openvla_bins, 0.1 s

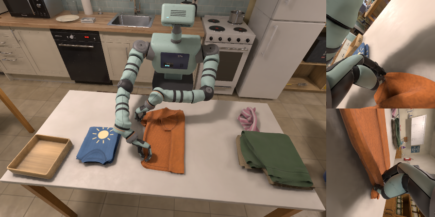R -91 254 845, 4 98 17, 100 -3 -6, 0, tips 15 38 102, 17 50 105, 3 45 103. L -136 65 1028, -5 77 64, 98 -10 20, 0, tips 11 -42 100, 18 -47 105, 3 -45 104. Base. Camera 1610, 2 -72 -70

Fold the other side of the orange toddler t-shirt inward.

127 127 128 128 128 128 0 128 128 128 128 128 128 128 128 128 124 125 128 128 133 132 1 128 128 128 128 128 128 128 128 128 128 128 128
